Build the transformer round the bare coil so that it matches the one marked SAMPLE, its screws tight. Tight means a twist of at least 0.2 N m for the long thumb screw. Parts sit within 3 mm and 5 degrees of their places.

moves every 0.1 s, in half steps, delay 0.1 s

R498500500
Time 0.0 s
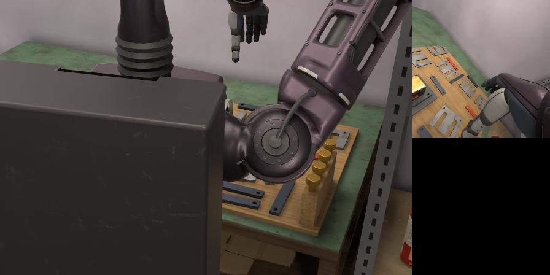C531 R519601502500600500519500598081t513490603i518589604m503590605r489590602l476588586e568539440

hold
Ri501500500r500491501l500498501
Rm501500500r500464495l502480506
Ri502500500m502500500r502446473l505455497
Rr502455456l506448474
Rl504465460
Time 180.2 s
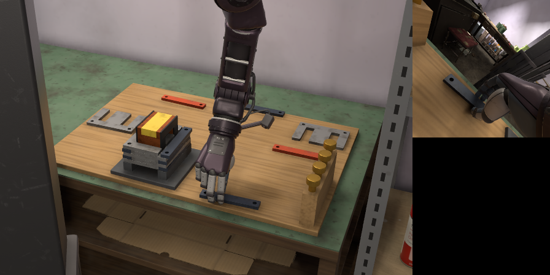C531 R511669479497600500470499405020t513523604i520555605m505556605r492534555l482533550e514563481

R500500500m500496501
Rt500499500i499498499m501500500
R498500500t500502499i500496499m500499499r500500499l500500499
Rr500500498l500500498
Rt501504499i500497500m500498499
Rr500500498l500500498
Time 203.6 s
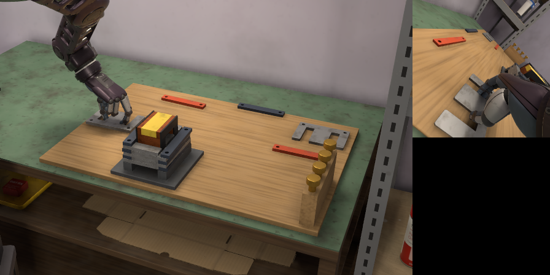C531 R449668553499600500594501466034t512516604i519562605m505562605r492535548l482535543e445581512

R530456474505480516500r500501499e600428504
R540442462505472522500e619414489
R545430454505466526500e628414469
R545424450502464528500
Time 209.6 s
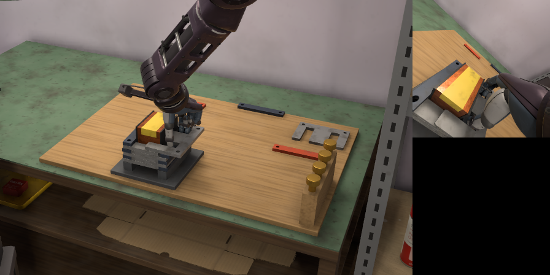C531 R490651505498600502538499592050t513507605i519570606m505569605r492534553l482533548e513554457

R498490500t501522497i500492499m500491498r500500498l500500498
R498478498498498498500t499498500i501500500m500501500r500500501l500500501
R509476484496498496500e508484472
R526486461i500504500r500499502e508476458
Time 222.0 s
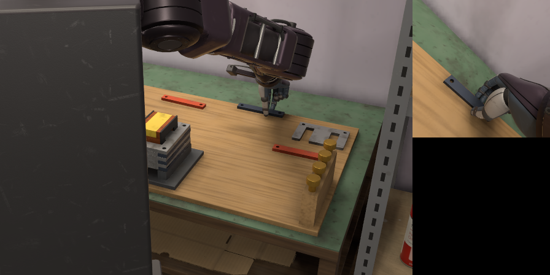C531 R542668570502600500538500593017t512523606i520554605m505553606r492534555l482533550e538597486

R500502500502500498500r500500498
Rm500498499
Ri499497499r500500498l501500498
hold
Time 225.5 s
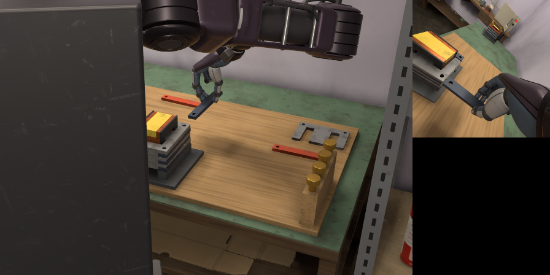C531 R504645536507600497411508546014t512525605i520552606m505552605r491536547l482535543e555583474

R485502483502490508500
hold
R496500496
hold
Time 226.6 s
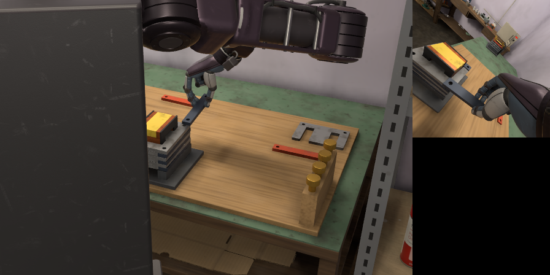C531 R499646531498600496407499538014t512525605i520552606m505552605r491536547l482535543e556584472

R475504444494500502500
R479498449
R480500461
R485504479
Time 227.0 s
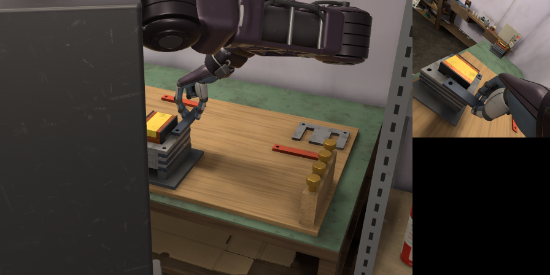C531 R495647520496600492408499538014t512525605i520552606m505552605r491536547l482535543e558582468

R488508491
R492510498
R496508498
R498504498
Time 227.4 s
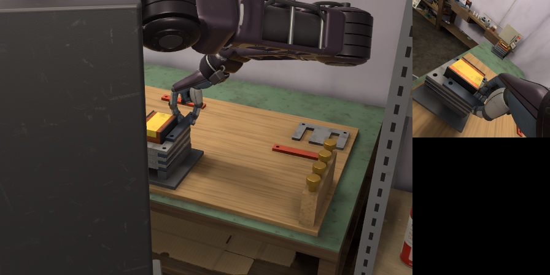C531 R493649518496600492408499538014t512525605i520552606m505552605r491536547l482535543e558583469

hold
R498502500500500500500
hold
Rt502520493i499490496m500493497
Rt501507498i500497499m500497499
Rt500499500i500501500m500501500
R498500498t500497500i499503500m500503500
R500500502502500500500t500495500i500505500m500505500
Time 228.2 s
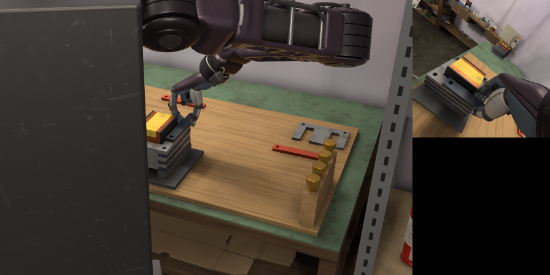C531 R493649518496600492408499538017t512523605i520553606m505553605r491536547l482535543e558583468

R507500520508500494500t501493499i500508499m500509500r500500501l500499503
R516498541515498491500t501496499m500506500r500499505
R519500553512498493500i500504500m500502501r500500504l501498505
R521500555t500501500i500500501r500499503l500500503e487504523
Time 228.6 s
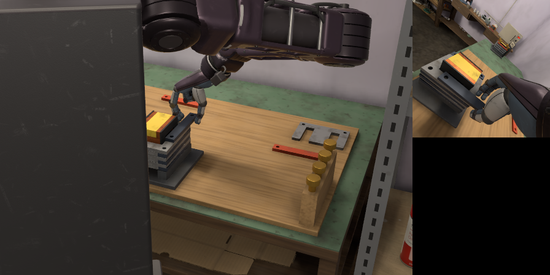C531 R496649524500600499407500537030t512518604i520561605m505561605r491535550l481534545e557584470

R519498545i500499500r500500502l500500503
R518498527l500500501
R526504505r500500502l500500501
R531508490l500500501
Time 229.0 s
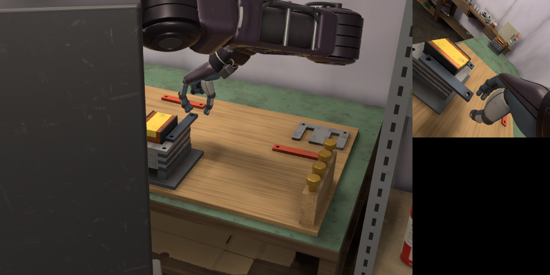C531 R500649533500600500407500537028t512519605i520560605m505560606r491535553l482534548e556584472

R519506483r500500502
R501502482l501500501
R491500483
R491500485r500499501
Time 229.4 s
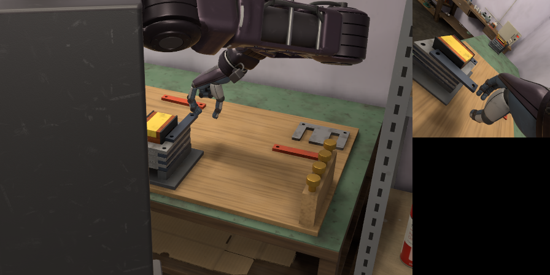C531 R503651529500600500407500537028t512519605i520560605m505560606r491535555l482534549e557583470

R491500483l500499501
R491498479
R495492490
R502486506
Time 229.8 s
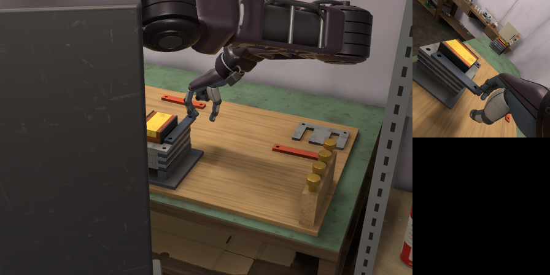C531 R502650526500600500407500537028t512519605i520560605m505560606r491534555l482533550e558582469

R503470512
R501460510
R500470504
hold
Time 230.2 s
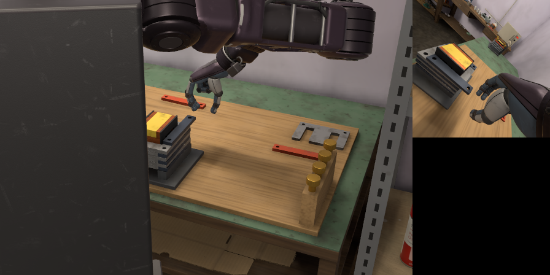C531 R503644528500600500407500537028t512519605i520560605m505560606r491534555l482533550e559580469

R498498500
hold
hold
hold
hold
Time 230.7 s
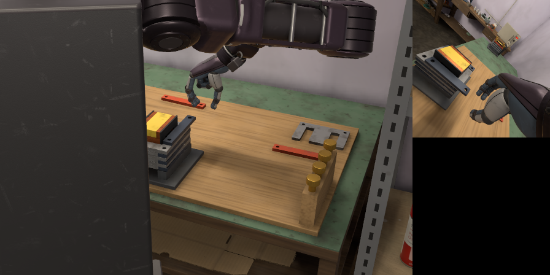C531 R503644528500600500407500537028t512519605i520560605m505560606r491534555l482533550e559580469

hold
R498500500
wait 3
R502502500498508498500t500491500i500509501m500509500
R510504503496518494500
R520504505495532488500i500507500
R530506508491544483500
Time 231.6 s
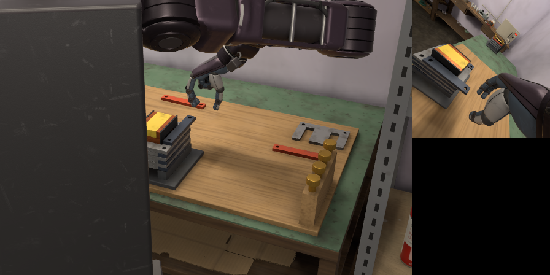C531 R504644529502600498410502543040t512513605i520566606m505566606r491534555l482533550e559579469

R539510510487556483500
R545512513485564481500
R549512513483568483500
R549512513481570487500
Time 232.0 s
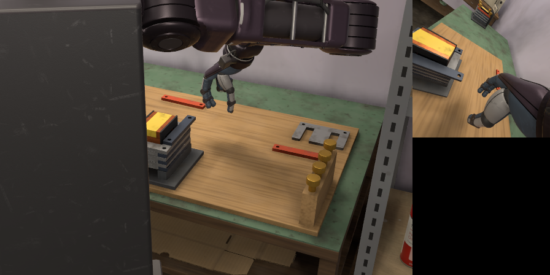C531 R514647531512598484439520576046t512510605i520568605m505568606r491534555l482533550e559579469

R551512513480572491500
R553512513482572493500
R555512513484572495500
R555514511486572497500
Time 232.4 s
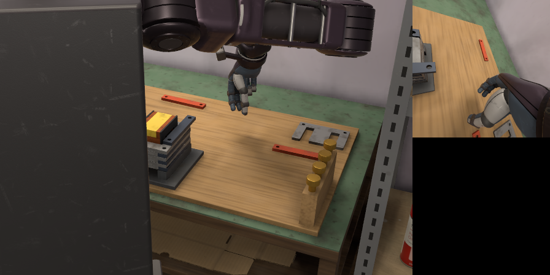C531 R525650533504594466486534593046t512510605i520568605m505568606r491534555l482533550e558580470

R556514509492572500500
R558512509496574500500
R558512509500574498500
R556512507502572496500
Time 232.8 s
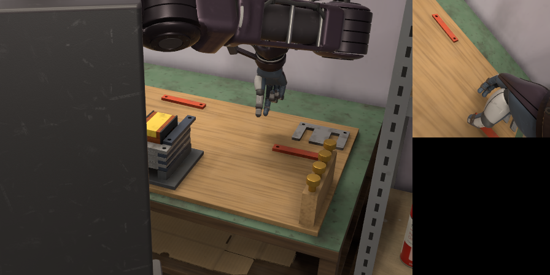C531 R537652535484592463535540585046t512510605i520568605m505568606r491534555l482533550e558581470

R554512507506572494500e500498500
R554512507508574492500
R554510507509572488500
R552510505509570484500
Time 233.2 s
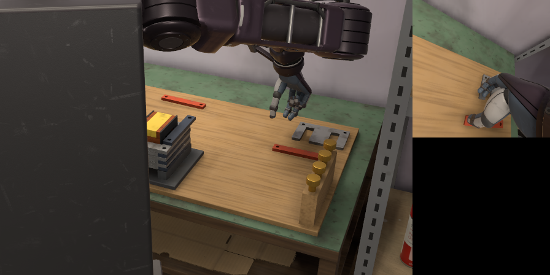C531 R549655538472594480576535555046t512510605i520568605m505568606r491534555l482533550e557582471

R550510507507570480500
R548512507507570476500
R546512507503570474500e470522538
R546512507499568474500e461514550
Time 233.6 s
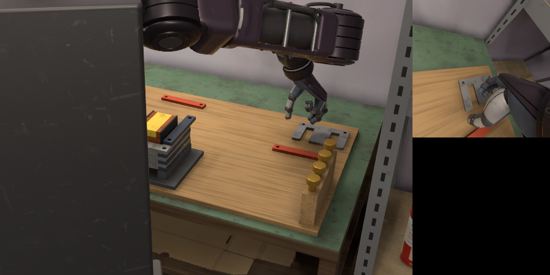C531 R559658540478597496596522517046t512510605i520568605m505568606r491534555l482533550e555585474

R540510508497560474500e455508559
R532508508497550478500e452500561
R524502507497538484500e455498554
R516498505497524488500e462500538
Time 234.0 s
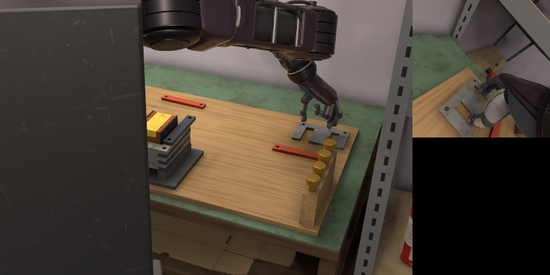C531 R569661542496600501595504470046t512510605i520568605m505568606r491534555l482533550e544587487

R506498500498512494500
hold
hold
hold
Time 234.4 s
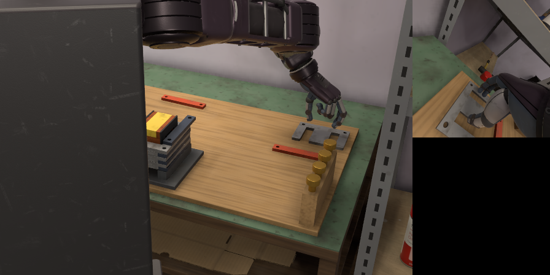C531 R571661542499600500592500462046t512510605i520568605m505568606r491534555l482533550e541587490

hold
R498510498
R500522496500500498500
R498530496e479514513
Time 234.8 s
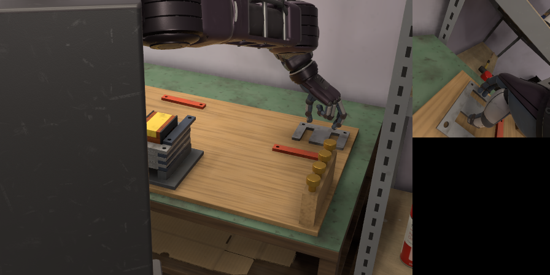C531 R571663542500600500593500462046t512510605i520568605m505568606r491534555l482533550e540588490

R498532498
R498524500
R498516498
hold
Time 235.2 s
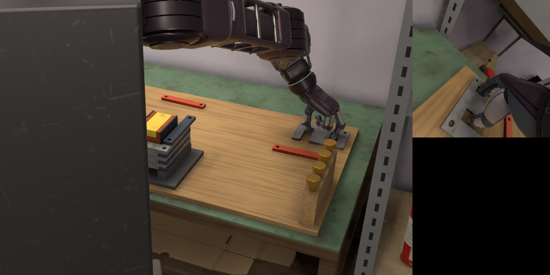C531 R571669542500600500593500462046t512510605i520568605m505568606r491534555l482533550e536591492

hold
R498500498t500506500i500495500m500495500
hold
Ri500495500m500495500
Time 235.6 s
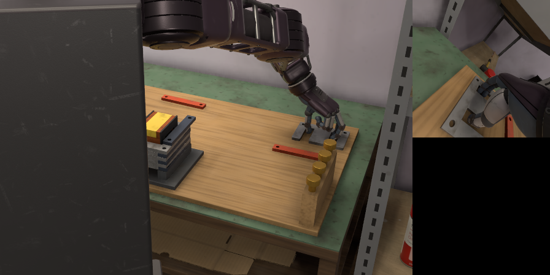C531 R571669542500600500593500462041t512512605i520565605m505566606r491534555l482533550e535592493

Rt500505500i500495500m500494500
Ri501500500m500497500
Rt500502500i500501500m500499500
Rt500502499i500499499m500498499r500500499l501500499
Ri499498500
Rr500500498l500500498
Rt500503500i500498500
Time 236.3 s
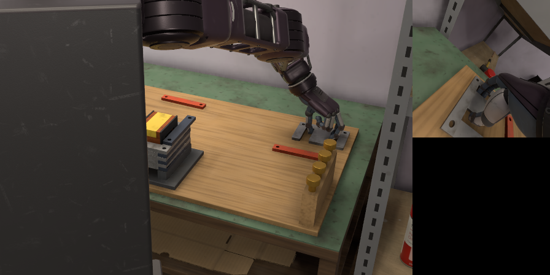C531 R571669542500600500593500462038t512514604i520564605m505564605r491533554l482533548e535592493

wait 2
R498508498t501511499i500494500m500494499
R498516498t502523495i499488498m500488497r500501498l501501499
Rt504535488i498482496m500482494r500500498l501501498
Rt504537487i498481495m500482494r500500498
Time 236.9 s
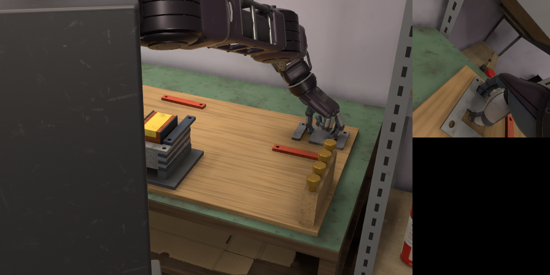C531 R571669542500600501592500462035t513515604i520563605m505562605r491534552l482533547e534592493

R498516498t504537486i498481495r500500498l500500498
Rt504538486i498480495m499482494r500500498l500500498
Rt504538485m499481493r500500498
R498508498
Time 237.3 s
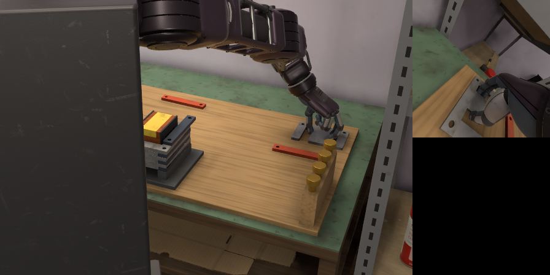C531 R571669542500600501592500462034t512515604i520562605m505562605r492534550l482534545e534592493

R498500498r500501498l500501498
R498494498
R498490498
R496482496500496500500
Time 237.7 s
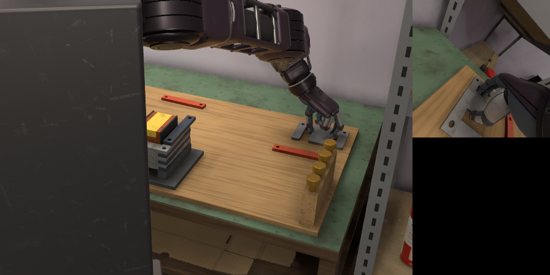C531 R571669542500600500593500462034t513516604i520562605m505562605r492534548l482535543e536592492

R490474493500492500500r500501499
R477468487500480500500e547458477
R461462478500466500500e558442471
R442466465500450500500e563442456
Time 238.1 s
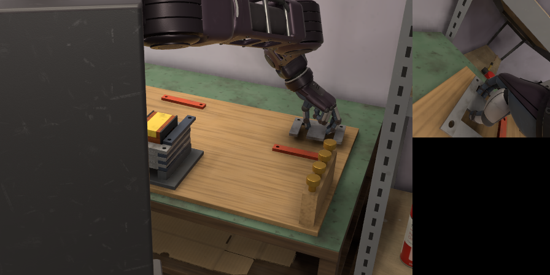C531 R568664541500600500596500473034t513516604i520562606m505562605r492535547l482535543e542586489

R424474456500438500500e555456451
R413484451498428500500e545470450
R411492451498424502500e535480456
R409496451500422502500e528488460
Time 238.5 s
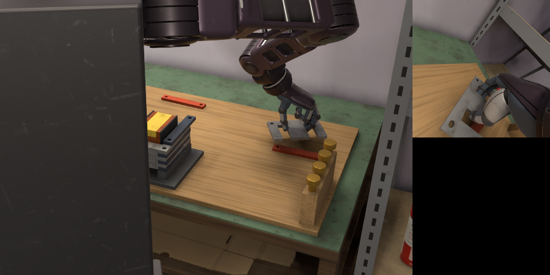C531 R550660531501600500597499526034t513516604i520562606m505562605r492535547l482535543e555576477

R409498451500422502500e522490467
R409500451498422502500
R411500453498424502500
R418504457500430500500
